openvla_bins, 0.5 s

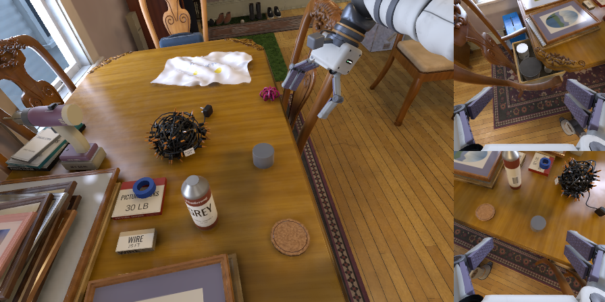R 182 -117 580, -39 75 53, -38 -65 65, 120. L 310 383 -26, -51 57 65, 22 -64 73, 120. Camera 556, -12 -70 -71

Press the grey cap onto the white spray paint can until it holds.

95 169 171 129 174 179 255 128 128 128 128 128 128 255
